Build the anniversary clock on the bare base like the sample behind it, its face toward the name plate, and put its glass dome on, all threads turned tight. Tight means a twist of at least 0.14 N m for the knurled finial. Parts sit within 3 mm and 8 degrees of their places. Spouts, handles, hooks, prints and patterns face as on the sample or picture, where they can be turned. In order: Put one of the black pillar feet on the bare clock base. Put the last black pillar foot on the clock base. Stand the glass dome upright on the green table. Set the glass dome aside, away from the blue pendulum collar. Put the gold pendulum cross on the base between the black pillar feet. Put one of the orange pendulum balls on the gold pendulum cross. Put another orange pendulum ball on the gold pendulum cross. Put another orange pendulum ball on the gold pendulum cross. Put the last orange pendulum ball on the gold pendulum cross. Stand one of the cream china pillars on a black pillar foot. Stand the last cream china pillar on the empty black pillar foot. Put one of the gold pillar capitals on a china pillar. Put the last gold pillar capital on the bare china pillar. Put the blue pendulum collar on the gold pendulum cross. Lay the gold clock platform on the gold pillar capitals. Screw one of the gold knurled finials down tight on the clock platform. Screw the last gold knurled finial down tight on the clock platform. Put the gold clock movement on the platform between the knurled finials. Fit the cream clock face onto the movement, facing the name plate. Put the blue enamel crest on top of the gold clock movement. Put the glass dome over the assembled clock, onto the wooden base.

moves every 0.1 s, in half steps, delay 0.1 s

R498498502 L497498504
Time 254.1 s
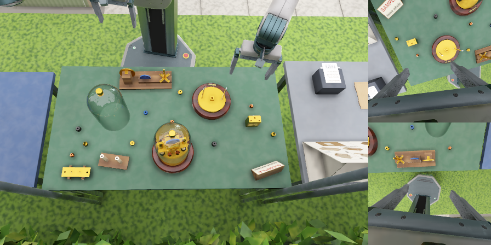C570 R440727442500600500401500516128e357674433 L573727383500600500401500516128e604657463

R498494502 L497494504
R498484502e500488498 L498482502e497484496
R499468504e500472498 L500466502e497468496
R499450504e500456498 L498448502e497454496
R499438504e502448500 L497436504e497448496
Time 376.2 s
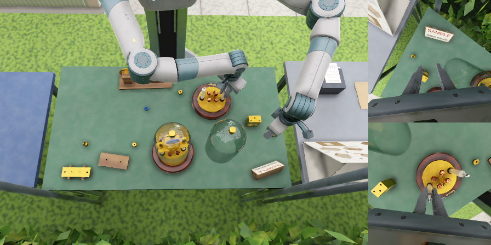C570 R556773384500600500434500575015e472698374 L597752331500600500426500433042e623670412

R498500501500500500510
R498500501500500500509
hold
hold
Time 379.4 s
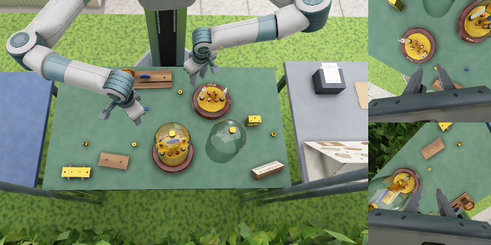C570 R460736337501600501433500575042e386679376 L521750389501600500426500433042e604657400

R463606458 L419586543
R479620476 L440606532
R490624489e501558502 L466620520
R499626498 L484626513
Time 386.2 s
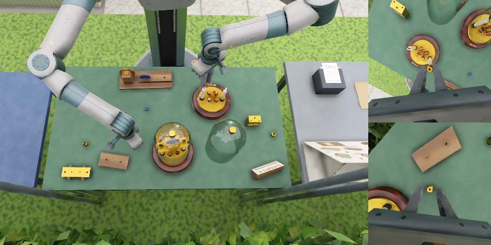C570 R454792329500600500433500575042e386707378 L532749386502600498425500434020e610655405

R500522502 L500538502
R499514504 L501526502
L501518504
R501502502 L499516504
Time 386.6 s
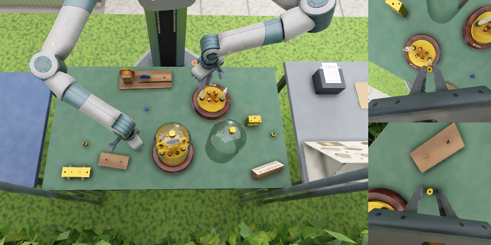C570 R454796329500600500433500575042e387709379 L533756385502600498425500434020e609660403

L500518502
R501498502500500500460 L500524502e496516493
R500498502500500500460 L501528502501500502500e501518496
R501496502500500500468 L501530502503500505500
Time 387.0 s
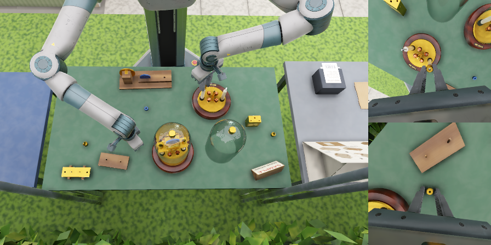C570 R454796329500600500433500575021e387710379 L532760385502600498425500434020e609663402

R500498502 L501522502503500505500
L500514500
hold
L500502502
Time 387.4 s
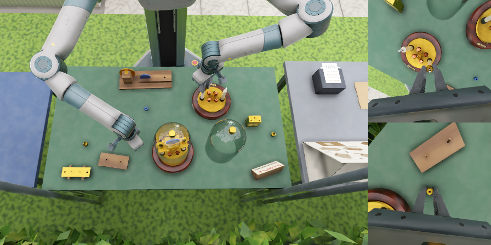C570 R454796329500600500433500575021e387710379 L533764385500600499425500434020e610666402

hold
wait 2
L500502502502500500510
L500502502500500500509
hold
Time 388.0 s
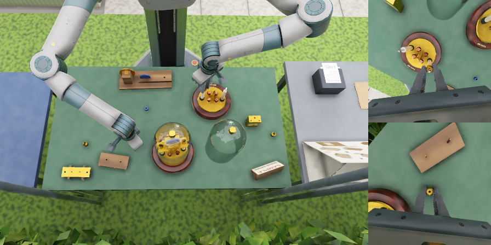C570 R454796329500600500434500575021e387710379 L533764385500600500425500434031e610666402

hold
L501494504
L501482504
L501466502
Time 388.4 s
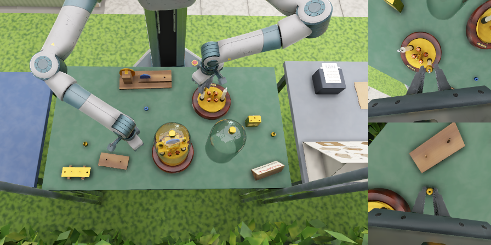C570 R454796329500600500434500575021e387710379 L532764385500600500425500434029e610666402

L502436492
L503410480
L505396458
L508396438502500500510e493448513
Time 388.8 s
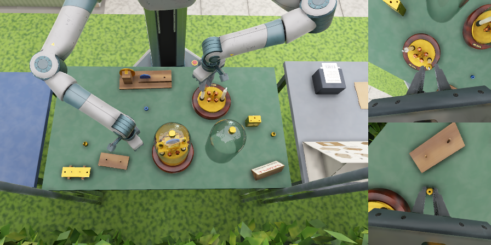C570 R454796329500600500434500575021e387710379 L533755384500600499425500433029e611660404

L511404418e488456507
L512410406
L513416400
L514422398
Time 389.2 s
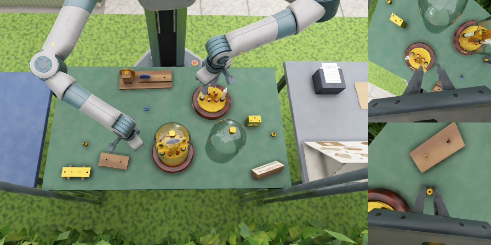C570 R454796329500600500434500575021e387710379 L534737371500600501425500433039e610652406

L514424396498498500500
L515428394
L515428394e449486474
L514430398e441484472
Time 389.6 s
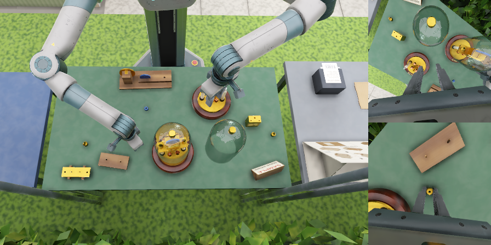C570 R454796329500600500434500575021e387710379 L537724352500600501426500433039e604649404

L512438414
L511452433
L507468456
R501494502 L505480474
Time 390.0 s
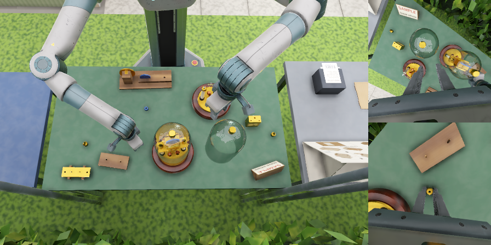C570 R454796329500600500434500575021e387710379 L539713335500600501426500433039e595646400

R501484502 L503490488
R501466502
R501436502500502500500
R500406502500506500500
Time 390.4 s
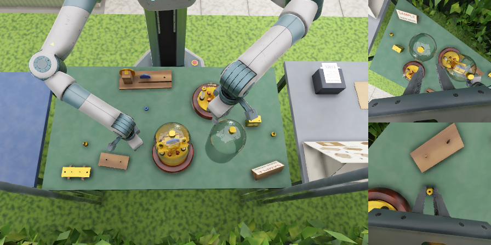C570 R454794329500600500433500575021e387709379 L539711332500600500426500433039e593646399

R500384502500508502500
R501374502501508502500
R503370503501508502500
R501376502502510500500
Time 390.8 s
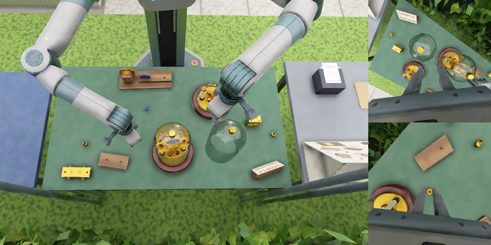C570 R454776329500600500436500577021e384700378 L539711332500600500426500433039e593646399

R501414504
R499456504500504500500
hold
hold
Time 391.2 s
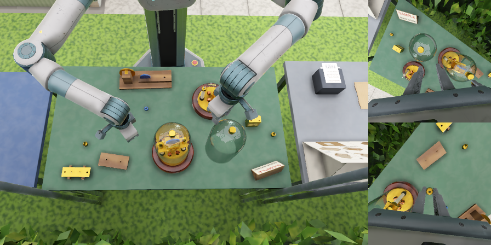C570 R454760330500600500440499580021e384692377 L539711332500600500426500433039e593646399

R502498500
R503490503
R508454508500504500500
R514414518500508500500
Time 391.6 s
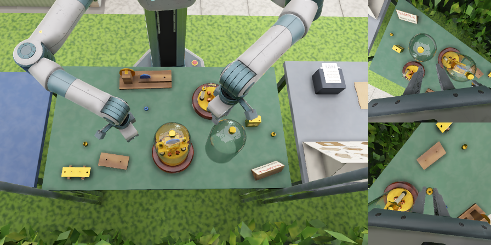C570 R454759329499600500440499580021e384692377 L539711332500600500426500433039e593646399

R528392536500512502500
R544398555500512502500e521446489 Le495508495
R562428574500514502500e528462487
R575458585502514500500e535476484
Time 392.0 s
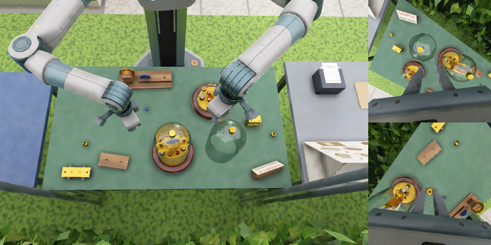C570 R459742336499600499446500584021e385684376 L539711332500600500426500433039e593646399

R586486590502514500500
R593498588502514500500
R601506582500514500500
R607508575500514500500
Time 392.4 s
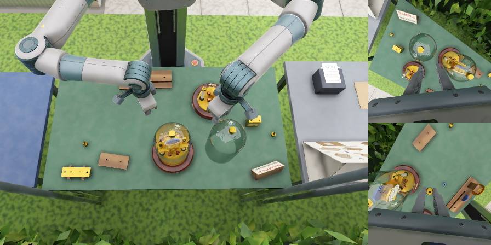C570 R474739351498600500453499589021e392681373 L539711332500600500426500433039e593646399

R611508568500514500500
R614508562500514500500
R618508555500514500500
R619508551500514500500
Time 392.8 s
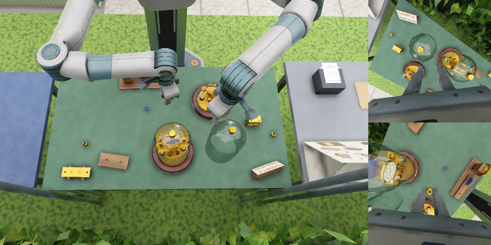C570 R494741362498600500461499592021e409681368 L540711332500600500426500433039e593646399

R620508547500514500500
R619508545500514500500
R619508543498512500500e624500501
R621508543498512500500e622498509
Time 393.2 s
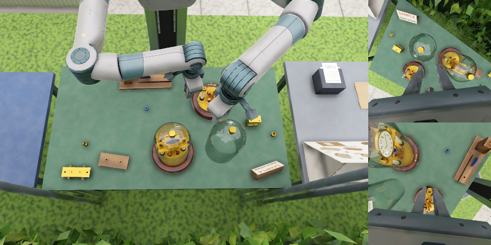C570 R516743370497600500470499595021e431682366 L540711332500600500426500433039e593646399

R621506543498510500500
R621508543500510500500
R620504541498508500500
R613508541499508498500
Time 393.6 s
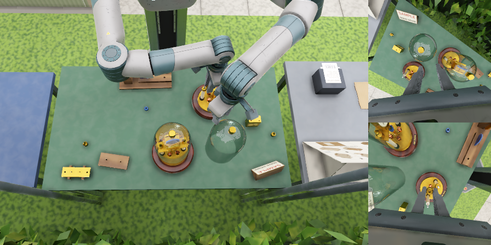C570 R537744378496600500476498597021e453681368 L540711332500600500426500433039e593647399

R596506537499506498500
R575504530
R549502519
R526500511
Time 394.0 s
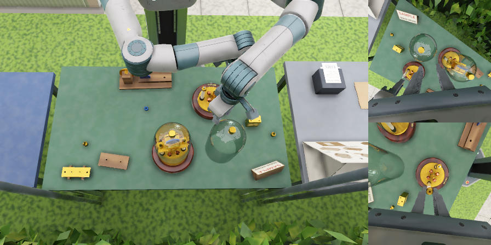C570 R554746384496600500479499598021e471682373 L540711332500600500426500433039e593646399

R509498504
hold
R500498502
hold
hold
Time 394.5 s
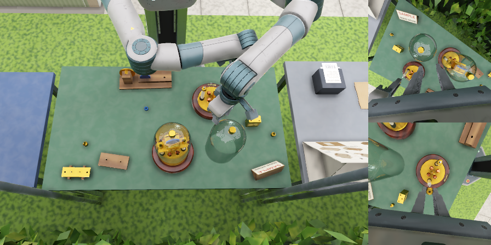C570 R557746384497600500479499598021e475682375 L540711332500600500426500433039e593647399

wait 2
R496498501 L495496503
R493498502
R493498502 L495496503
hold
